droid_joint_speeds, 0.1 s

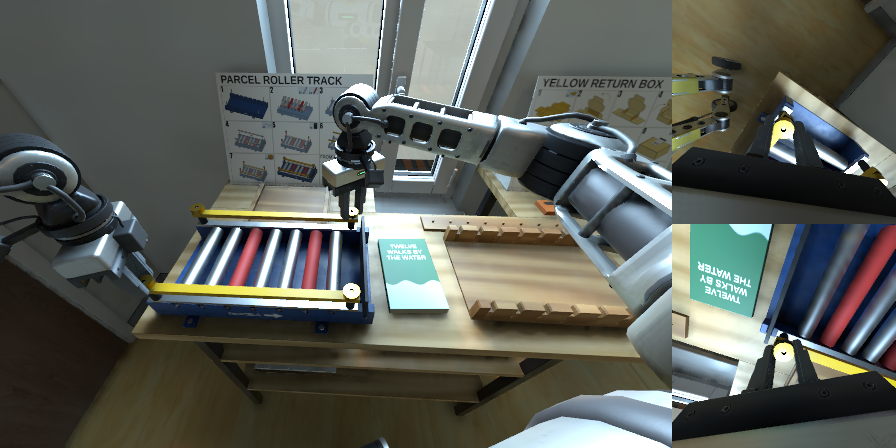R joints 81 36 -80 88 -98 95 -144, 498 -175 101, 0 -1 -100, -25 97 -1, 25. L joints 116 45 -126 107 -77 69 145, 431 212 102, 0 0 -100, 100 2 0, 27. Torso joints 420. Base. Head -17 44. Camera 119 -24 448, 69 -21 -69, -29 -96 0

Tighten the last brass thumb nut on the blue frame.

[-0.05, -0.04, 0.08, -0.03, -0.04, 0.05, 2.06, 0.85, -0.12, 0.09, 0.17, 0.03, -0.10, 0.11, -2.04, 0.84, 0.000, 0.000, 0.000, 0.00, 0.00, 0.00]
